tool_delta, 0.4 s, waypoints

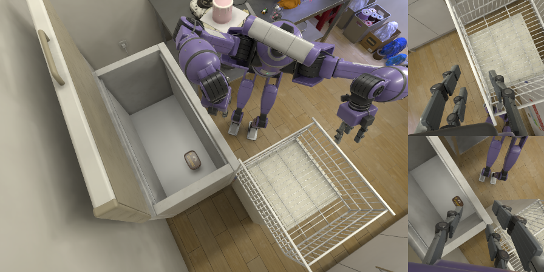R 36 732 410, 8 96 27, 96 0 -28, 55. L 564 795 294, 19 91 -37, -94 6 -33, 55. Camera 2006, -3 93 36, 100 3 0

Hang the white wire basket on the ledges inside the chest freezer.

R499500500500500500501 L496488542504523480500
